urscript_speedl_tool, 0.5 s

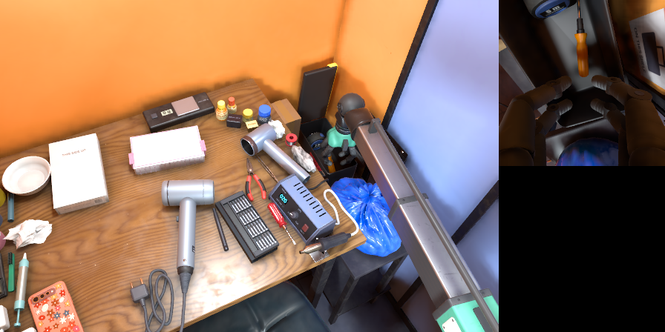R 301 1132 884, 0 100 0, 100 0 4, 25, tips 18 -20 146, 18 21 147, -18 20 147, -18 -22 147. Camera 1236, 1 80 60, 100 -1 0

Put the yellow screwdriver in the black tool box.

speedl(in_tool([0.000, 0.000, -0.100, 0.00, 0.00, 0.00]), a=5)
rq_move(205)
set_thumb([0.000, 0.000, 0.000])
set_index([0.000, 0.000, 0.000])
set_middle([0.000, 0.000, 0.000])
set_ring([0.000, 0.000, 0.000])
